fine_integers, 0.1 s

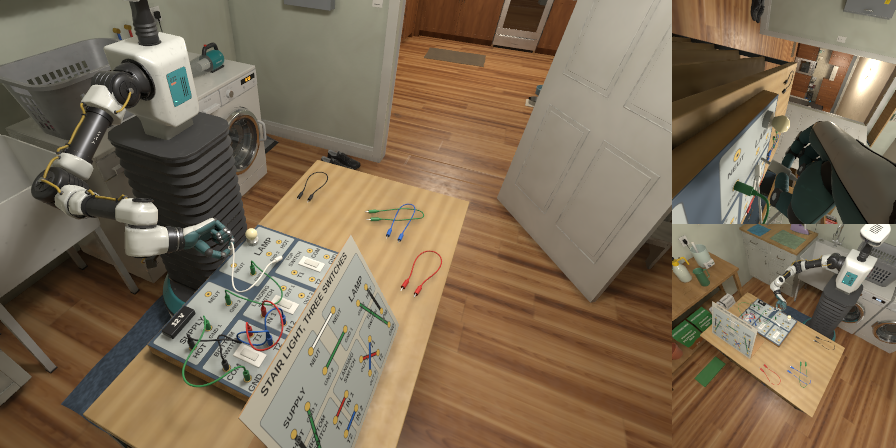R 512 -374 103, 85 23 -47, -25 97 0, 1, tips 19 35 106, 18 57 108, 7 45 63, -10 44 55, -22 42 51. Base. Camera 1027 -894 830, -29 68 -67, 91 41 3
51232,-37368,10343,-2608,20471,1630,110,1876,3476,10582,1845,5661,10794,655,4510,6280,-1009,4369,5544,-2174,4203,5073,0,0,0

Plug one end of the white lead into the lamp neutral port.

51231,-37368,10345,-2612,20474,1626,0,1960,4277,10178,1948,4961,10393,656,4509,6290,-1019,4373,5510,-2154,4155,5056,0,-19,0
